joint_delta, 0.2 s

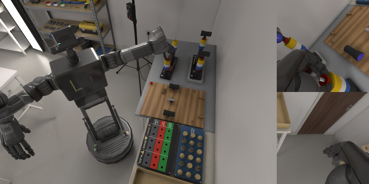R joints 98 64 -48 115 -95 109 -135, 379 -306 450, 1 0 -100, 100 0 1, 96, tips 15 -12 123, 21 106 124, 4 106 125, -13 107 122, -28 104 102. L joints 128 48 78 105 -80 -90 -128, 24 671 228, -1 0 -100, -87 -50 0, 17, tips 17 -32 124, 23 -63 125, 7 -64 125, -10 -41 57, -21 -41 52. Torso joints 379. Base. Camera 848 20 1126, -56 25 -79, 46 89 -5

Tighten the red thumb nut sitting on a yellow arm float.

R500500500500499500500500 L511555491390414399360485t499483495i499506498m500508497r499499499l500499499
